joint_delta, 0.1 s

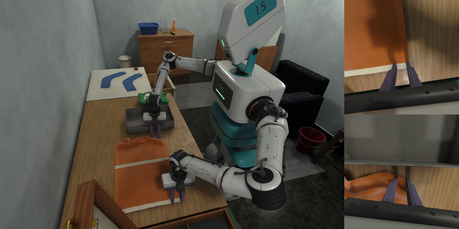R joints 93 34 -117 100 88 -65 160, 445 -158 796, 0 0 -100, -100 7 0, 26. L joints 91 58 -115 113 81 -68 -31, 397 272 795, 0 0 -100, -100 -4 0, 30. Torso joints 351. Base. Camera 523 726 1592, -16 -80 -58, -98 18 2

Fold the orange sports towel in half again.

R496498499495502501497501 L498499499498499502500497 T499 B500500500
